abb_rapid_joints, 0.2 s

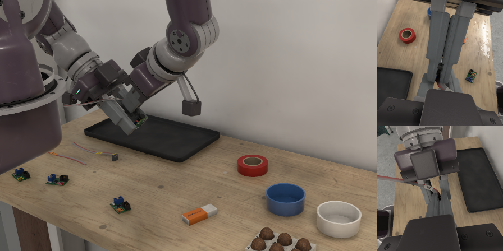R joints 0 37 33 100 -91 -47 2, 423 -27 170, 11 73 -67, 99 -2 14, 5. L joints -9 16 89 48 81 43 -155, 424 -24 128, 12 -71 -70, -99 0 -17, 24. Torso joints 861. Camera -226 -653 493, 73 56 -39, 59 -80 -5
T_ROB_R: MoveAbsJ [0.2,36.9,33.4,99.9,-90.7,-47.1,2.4], vmax, fine, tool0;
T_ROB_R: g_MoveTo 4.9;
T_ROB_L: MoveAbsJ [-9.3,16.0,89.4,47.8,81.0,43.4,-155.2], vmax, fine, tool0;
T_ROB_L: g_MoveTo 23.9;
Set_torso [860.8];

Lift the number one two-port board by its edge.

T_ROB_R: MoveAbsJ [0.2,37.3,33.5,99.5,-90.4,-47.1,2.0], vmax, fine, tool0;
T_ROB_R: g_MoveTo 0.1;
T_ROB_L: MoveAbsJ [-9.3,16.0,89.5,47.8,81.0,43.4,-155.2], vmax, fine, tool0;
T_ROB_L: g_MoveTo 14.3;
